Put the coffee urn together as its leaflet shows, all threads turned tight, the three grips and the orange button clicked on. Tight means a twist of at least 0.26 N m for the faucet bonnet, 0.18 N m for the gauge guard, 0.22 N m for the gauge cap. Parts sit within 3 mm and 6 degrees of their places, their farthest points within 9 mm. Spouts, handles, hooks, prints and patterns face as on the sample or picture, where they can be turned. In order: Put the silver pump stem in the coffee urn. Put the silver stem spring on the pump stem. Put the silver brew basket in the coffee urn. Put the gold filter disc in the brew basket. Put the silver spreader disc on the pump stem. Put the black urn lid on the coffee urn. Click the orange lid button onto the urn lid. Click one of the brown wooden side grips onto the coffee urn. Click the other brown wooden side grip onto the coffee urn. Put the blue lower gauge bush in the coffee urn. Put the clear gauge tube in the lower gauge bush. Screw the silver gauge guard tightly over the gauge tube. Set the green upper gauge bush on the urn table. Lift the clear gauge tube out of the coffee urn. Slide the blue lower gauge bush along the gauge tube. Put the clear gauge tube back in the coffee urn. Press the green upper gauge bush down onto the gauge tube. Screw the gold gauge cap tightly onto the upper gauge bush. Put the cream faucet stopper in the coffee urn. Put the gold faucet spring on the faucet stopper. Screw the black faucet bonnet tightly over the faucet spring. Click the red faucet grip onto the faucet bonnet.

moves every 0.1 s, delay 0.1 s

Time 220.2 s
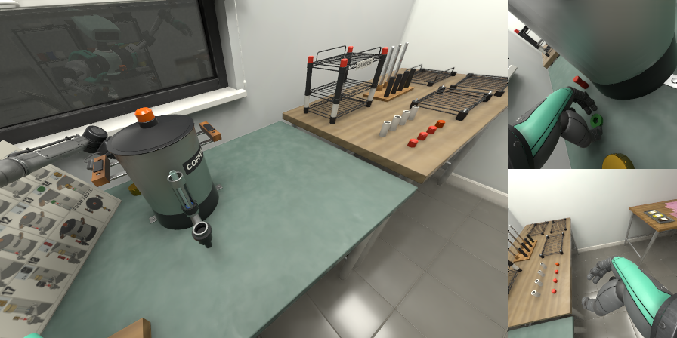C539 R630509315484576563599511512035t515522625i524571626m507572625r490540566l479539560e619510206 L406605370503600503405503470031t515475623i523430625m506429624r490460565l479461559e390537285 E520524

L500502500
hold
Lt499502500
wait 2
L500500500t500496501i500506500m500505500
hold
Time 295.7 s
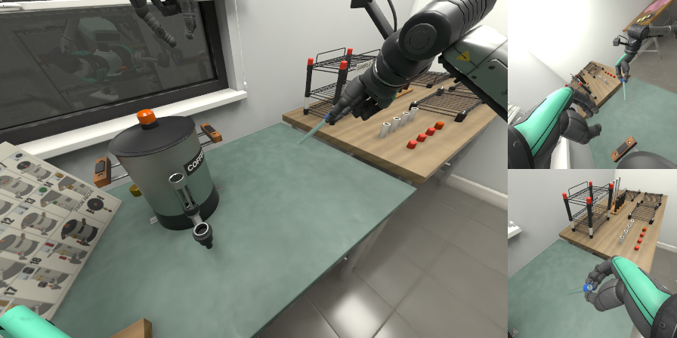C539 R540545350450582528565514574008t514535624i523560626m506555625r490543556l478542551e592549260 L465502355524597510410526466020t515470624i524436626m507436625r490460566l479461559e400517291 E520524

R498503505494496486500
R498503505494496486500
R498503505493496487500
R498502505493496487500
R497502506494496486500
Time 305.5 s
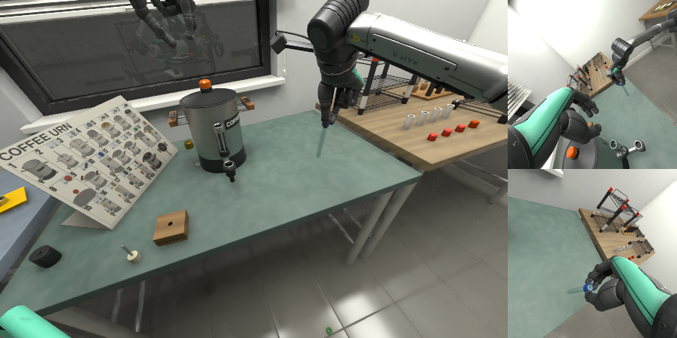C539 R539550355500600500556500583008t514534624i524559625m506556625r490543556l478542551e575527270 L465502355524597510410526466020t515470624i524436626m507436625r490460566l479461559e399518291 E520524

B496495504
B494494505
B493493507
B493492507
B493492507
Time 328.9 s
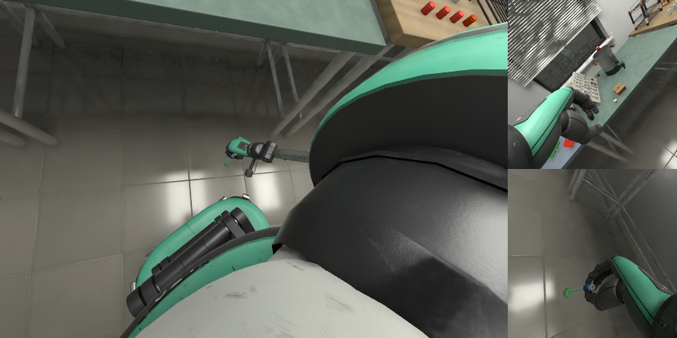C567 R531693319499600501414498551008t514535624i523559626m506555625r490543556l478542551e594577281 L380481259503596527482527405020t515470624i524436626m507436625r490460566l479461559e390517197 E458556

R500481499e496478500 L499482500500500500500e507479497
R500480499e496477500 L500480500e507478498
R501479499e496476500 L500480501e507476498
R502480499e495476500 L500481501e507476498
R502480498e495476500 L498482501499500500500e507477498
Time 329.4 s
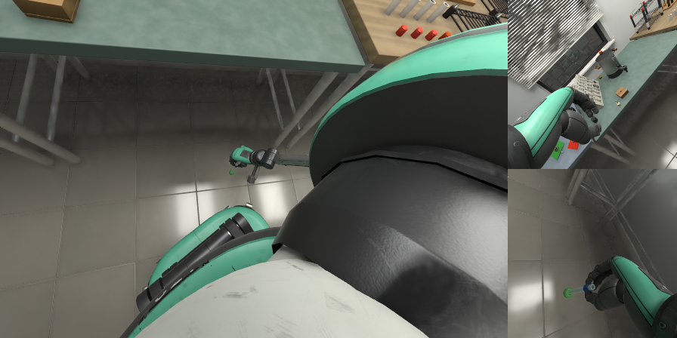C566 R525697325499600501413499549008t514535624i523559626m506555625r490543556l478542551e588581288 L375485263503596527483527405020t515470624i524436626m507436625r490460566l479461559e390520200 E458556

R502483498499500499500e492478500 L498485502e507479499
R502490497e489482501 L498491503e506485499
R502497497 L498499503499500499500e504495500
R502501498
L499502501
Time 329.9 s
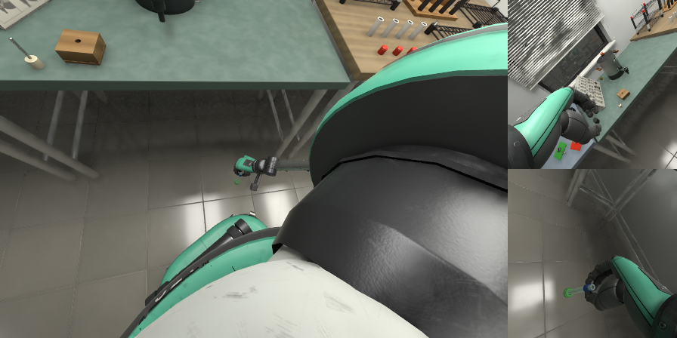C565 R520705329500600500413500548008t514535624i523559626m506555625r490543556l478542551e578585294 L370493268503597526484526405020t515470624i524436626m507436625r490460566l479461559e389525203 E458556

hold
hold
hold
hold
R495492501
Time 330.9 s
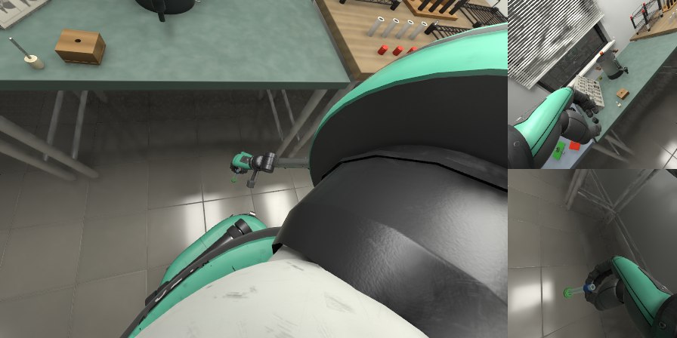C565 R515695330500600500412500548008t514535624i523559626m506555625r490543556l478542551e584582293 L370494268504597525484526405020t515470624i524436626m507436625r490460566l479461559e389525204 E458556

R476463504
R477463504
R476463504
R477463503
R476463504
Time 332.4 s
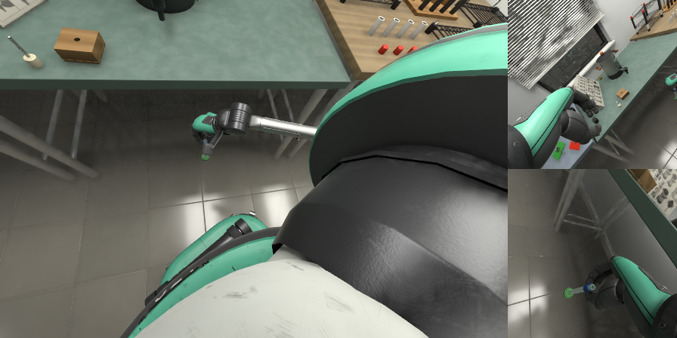C565 R482638331500600500415500553008t514535624i523559626m506555625r490543556l478542551e585576301 L370493267504597525484526405020t515470624i524436626m507436625r490460566l479461559e389525203 E458556

R481461496499503500500e484506507
R481461496500503500500
R480461496500503500500e481502514
R480461496500503500500e479498519
R481460496500503500500
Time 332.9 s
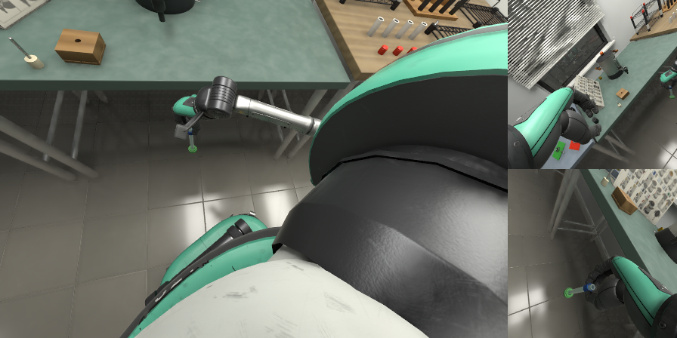C565 R472619329500600500418500558008t514535624i523559626m506555625r490543556l478542551e577579305 L370493268504597525484526405020t515470624i524436626m507436625r490460566l479461559e389525204 E458556

R481461496500503500500
R481461496500503500500e472496520
R481461496500503500500e470494520
R482460497500504500500e468494517
R482460497499505500500e467490518
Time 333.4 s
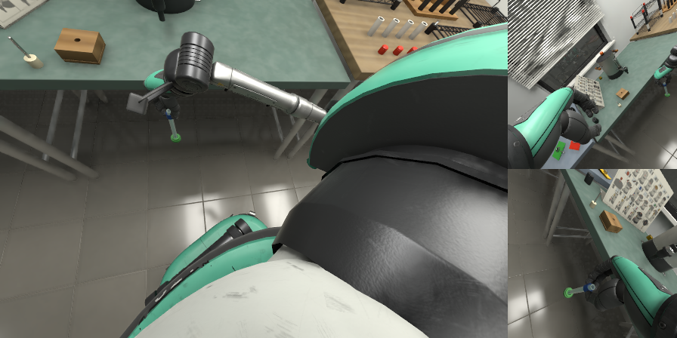C565 R463599327500600500421500562008t514535624i523559626m506555625r490543556l478542551e564577315 L370493267504597525484526405020t515470624i524436626m507436625r490460566l479461559e389525204 E458556

R483459499500506500500e469481523
R484459500500507500500e470474526
R485459500500507500500e471471524
R485459500500507500500t505518494i497482493e471469522
R485458500500507500500e471466520
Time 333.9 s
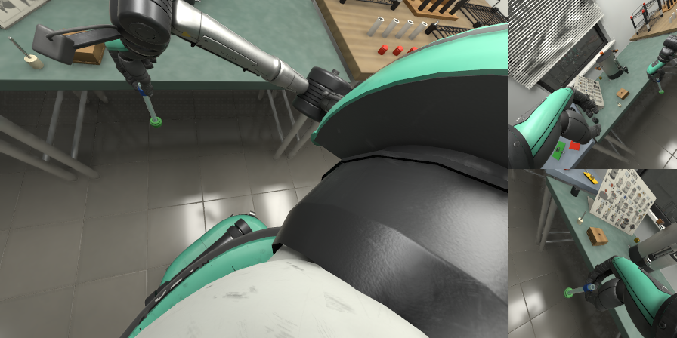C565 R455579326500600500429500570008t514535624i523559626m506555625r490543556l478542551e548567325 L370493268504597525484526405020t515470624i524436626m507436625r490460566l479461559e389525203 E458556

R485459500500507500500e472463517
R484459499500507500500e473461514
R484458499500507500500t504516495i497485494m500498499e474459512
R483459499500507500500t504513496i498488495m500499500e475458509
R479464502500508500500e474458505
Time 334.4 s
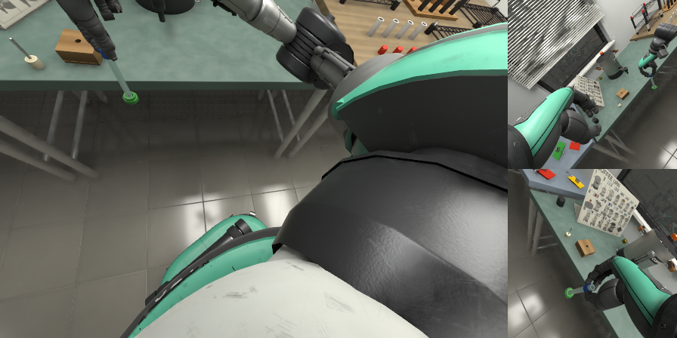C565 R447558326500600500438500578008t514534624i524558626m506555625r490543556l478542551e534549333 L370493268504597525484526405020t515470624i524436626m507436625r490460566l479461559e389525203 E458556

R472468504500507501500i497488495e473458501
R469471505500507501500m500498499e472459497
R468471505500507501500t504514496i497487495e473458494
R467471505500507500500t504516494i497485494m500497498e473457490
R469472505500507500500t504519493m500496498e474460487
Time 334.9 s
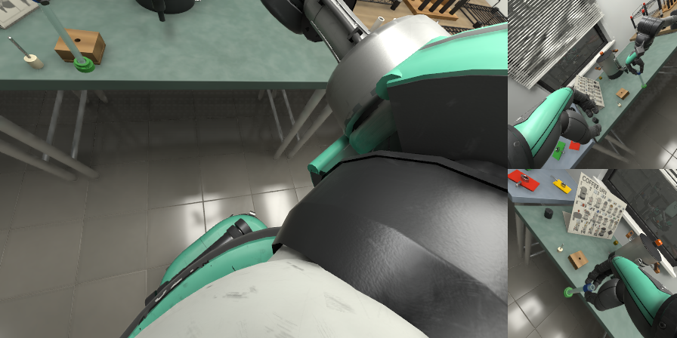C565 R433542328500600500448500586008t514534624i524559625m506555625r490543556l478542551e520527333 L370493267504597525484526405020t515470624i524436626m507436625r490460566l479461559e389525203 E458556

R474476504501506501500t504520493i496484494m500496498e479470487
R481482502501504501500t504519493e484483489
R490491501i497483493
R497496501
hold
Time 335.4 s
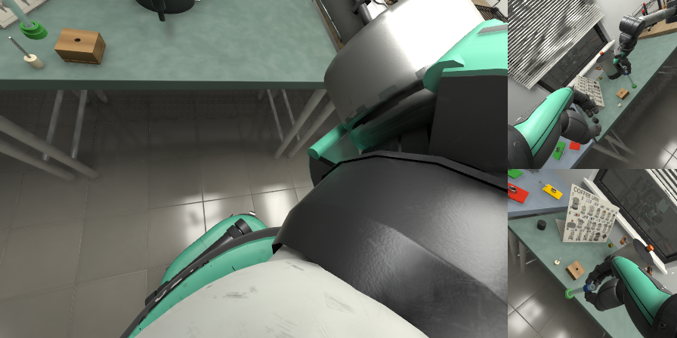C565 R422531329500600500456500590008t514535624i523559626m506555625r490543556l478542551e510514328 L370493267504597525484526405020t515470624i524436626m507436625r490460566l479461559e389525204 E458556

hold
hold
hold
hold
E507497
E528486
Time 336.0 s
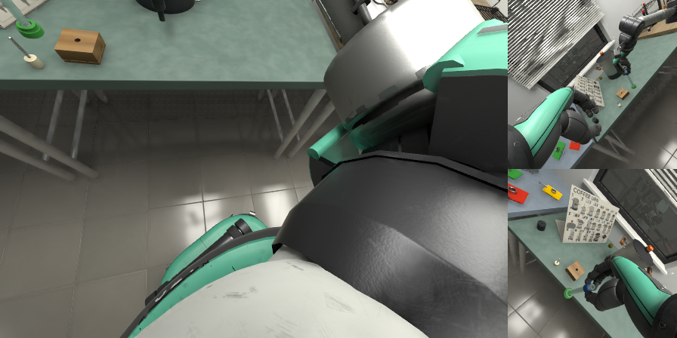C565 R422531330500600500456500590007t514535624i525558626m506555625r490543556l478542551e510514328 L370493267504597525484526405020t515470624i524436626m507436625r490460566l479461559e389525204 E458556

E560469
E596451
E626436
E645426
E650423
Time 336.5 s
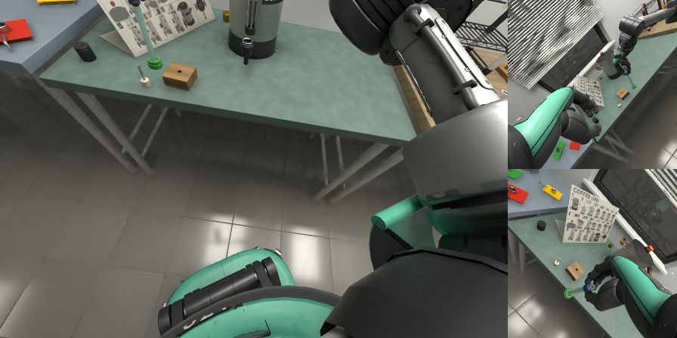C559 R464533348500600500492500600007t514535624i525558626m506555625r490543556l478542551e545516314 L393495310513597522450526417020t515470624i524436626m507436625r490460566l479461559e387527243 E480545

E642427
E620439
E587456
hold
Rt506519493i496483492
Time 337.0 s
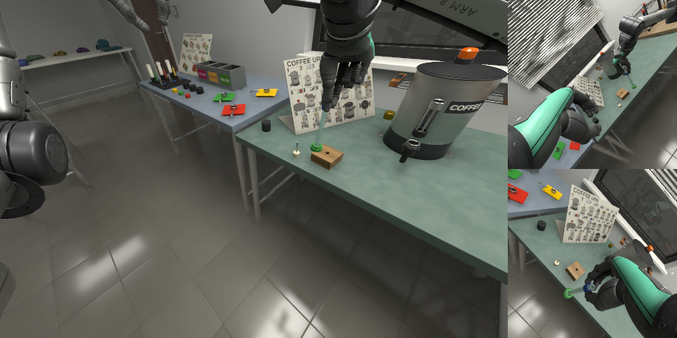C541 R539540343500600500551500586007t514535624i525558626m506555625r490543556l478542551e586522268 L459501353523597511411526461020t515470624i524436626m507436625r490460566l479461559e416533302 E517526

hold
hold
hold
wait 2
Rt505514496i496486495m500498500 B501500498
Rt504513496i496488495m500499499 B504501489
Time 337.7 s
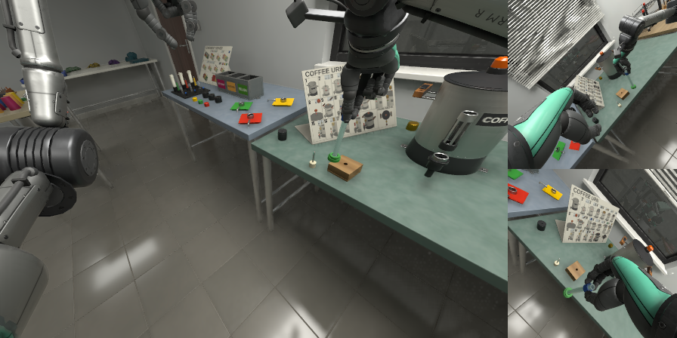C539 R544540341500600500555500583007t514534624i525558625m506555625r490543556l478542551e587523263 L465502354524597509410526466020t515470624i524436626m507436625r490460566l479461559e419533306 E520524

B509501474
Ri497487495 B515501458
L502501502500500500500 B521501445
B525502435
B527502427
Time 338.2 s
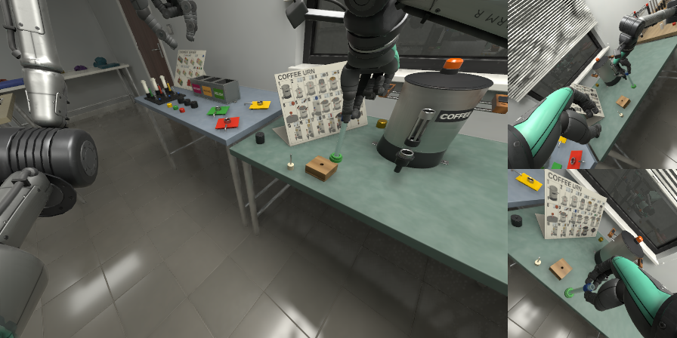C539 R544540341500600500555500583008t515534624i524559625m506555625r490543556l478542551e586523265 L465502355524597510410526466020t515470624i524436626m507436625r490460566l479461559e417534303 E520524

B528501423
B528501423
B526501426
L501499499 B524501433
B520501443
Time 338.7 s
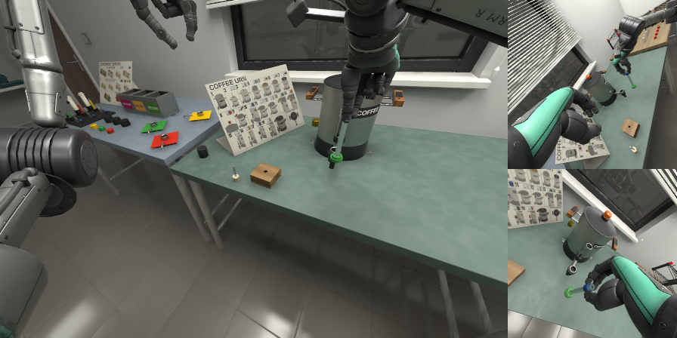C539 R544540341500600500555500583008t515534624i524559625m506555625r490543556l478542551e585523264 L465502354524597510410526466020t515470624i524436626m507436625r490460566l479461559e416534302 E520524

B516501457
B510501472
B505501487
hold
B500500499
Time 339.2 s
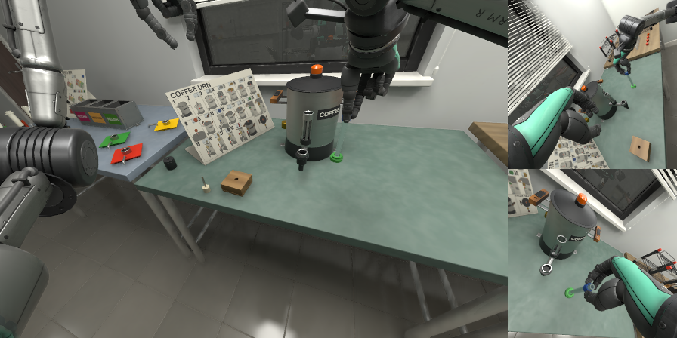C539 R544540341500600500555500583008t515534624i524559625m506555625r490543556l478542551e587523263 L465502354524597510410526466020t515470624i524436626m507436625r490460566l479461559e419533305 E520524

B500500498
B501500496
B502500495
B503500494
B503501494
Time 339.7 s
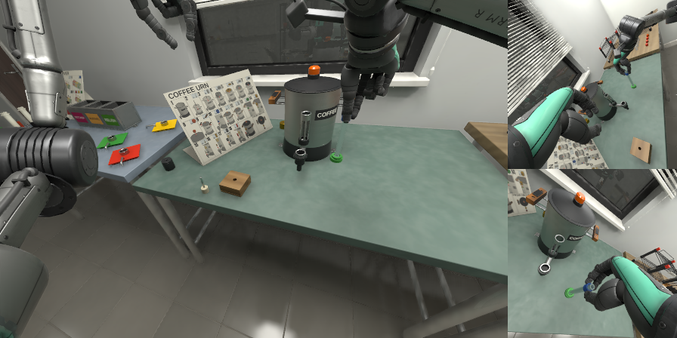C539 R544540341500600500555500583008t515534624i524559625m506555625r490543556l478542551e587523263 L465502354524597510410526466020t515470624i524436626m507436625r490460566l479461559e419534305 E520524

B503501492
B503500491
B504500490
B504500489
Rt502513496 B504501488
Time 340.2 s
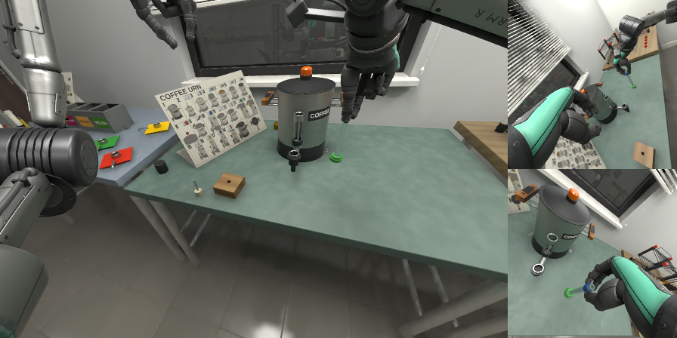C539 R544540341500600500555500583008t515534624i524559625m506555625r490543556l478542551e587523264 L465502354524597510410526466020t515470624i524436626m507436625r490460566l479461559e419534305 E520524

B504501487
B505501487
B506500486
B506500485
B506500484
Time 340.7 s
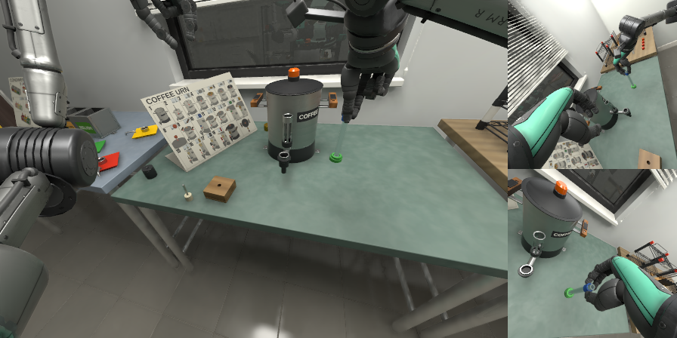C539 R544540341500600500555500583008t514534624i524559625m506556625r490543556l478542551e587523264 L465502354524597510410526466020t515470624i524436626m507436625r490460566l479461559e419534305 E520524

B506501483
R499499499 B506501483
B506501482
B506501482
B507501481
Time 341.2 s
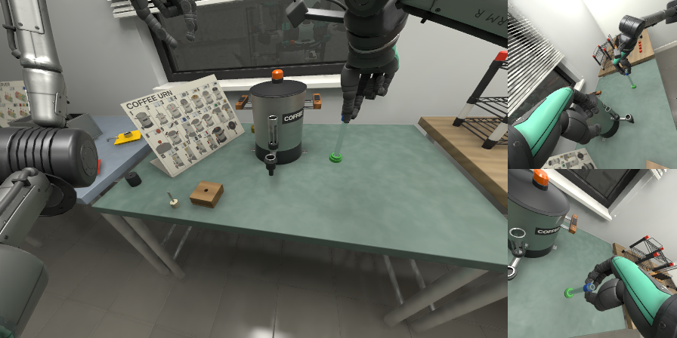C539 R544540341500600500555500583008t514534624i524559625m506556625r490543556l478542551e587523264 L465502354524597510410526466020t515470624i524436626m507436625r490460566l479461559e418534305 E520524

B507500481
B507500481
B507501481
B507501481
B507501481
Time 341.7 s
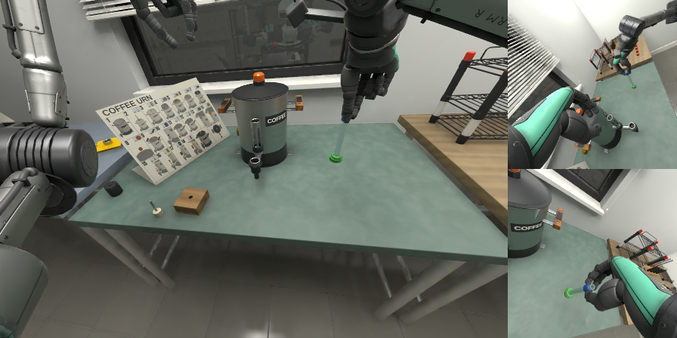C539 R544540341500600500555500583008t514534624i524559625m506556625r490543556l478542551e587523264 L465502354524597510410526466020t515470624i524436626m507436625r490460566l479461559e418534305 E520524

B507501481
B507501480
B507500480
B507500481
B507501482
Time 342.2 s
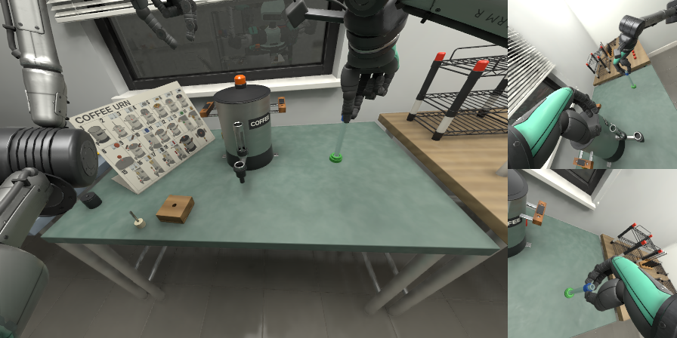C539 R544540341500600500555500583008t514534624i524559625m506556625r490543556l478542551e587523264 L465502354524597510410526466020t515470624i524436626m507436625r490460566l479461559e418534305 E520524

B507501482
B506501482
B506500482
B506501482
B506501483
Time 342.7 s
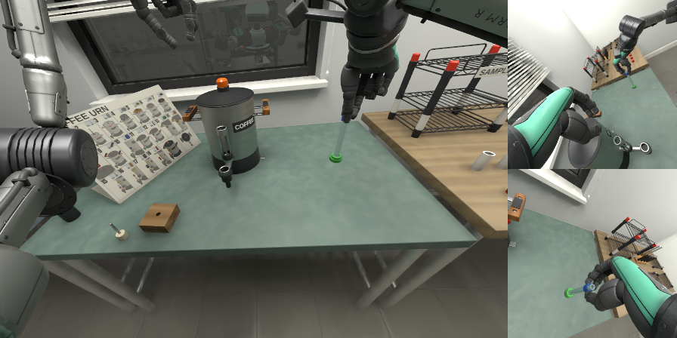C539 R544540341500600500555500583008t514534624i524559625m506556625r490543556l478542551e587523264 L465502354524597510410526466020t515470624i524436626m507436625r490460566l479461559e418534305 E520524

B506501484
B506500485
B506500486
B505500486
B504501487
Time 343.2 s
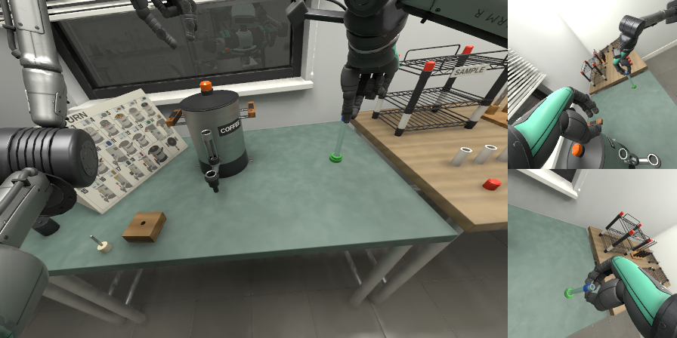C539 R544540341500600500555500583008t514534624i524559625m506556625r490543556l478542551e587523264 L465502354524597510410526466020t515470624i524436626m507436625r490460566l479461559e418534305 E520524

B504501488
Rt504513496 B504501489
B504500490
B503500491
B503500492
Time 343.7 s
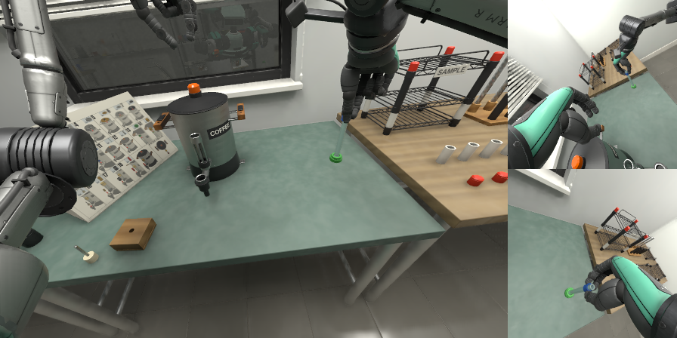C539 R544540341500600500555500583008t514534624i524559625m506556625r490543556l478542551e587523263 L465502354524597510410526466020t515470624i524436626m507436625r490460566l479461559e419534305 E520524

B503500492
B503500493
B502501495
B501501496
hold
